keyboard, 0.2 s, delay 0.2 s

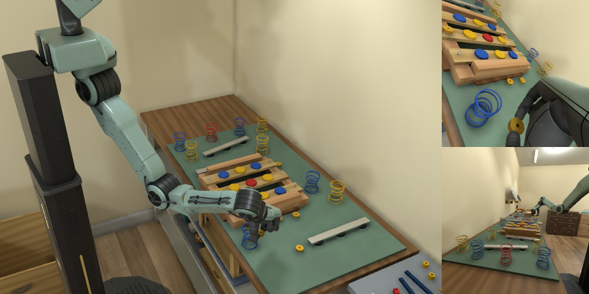R 128 999 1057, 0 100 -1, 57 0 82, 10, tips 23 35 128, 23 76 131, 8 53 77, -13 50 69. Camera 1112, 0 52 85, 100 1 0

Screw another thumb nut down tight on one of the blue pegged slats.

> a18 f3 w39 x10
